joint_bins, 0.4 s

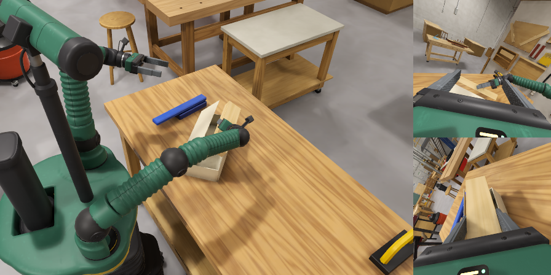R joints -11 60 17 52 47 51 129, 652 206 176, 13 82 -55, 71 -46 -53, 70. L joints 68 5 0 118 81 91 69, 419 396 402, 88 -47 -13, -43 -87 23, 110. Torso joints 643. Base. Camera 209 -863 1223, 22 68 -70, 95 -30 1

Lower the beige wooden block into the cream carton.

131 130 140 160 140 99 101 139 128 128 128 128 128 128 128 255 128 128 128 128
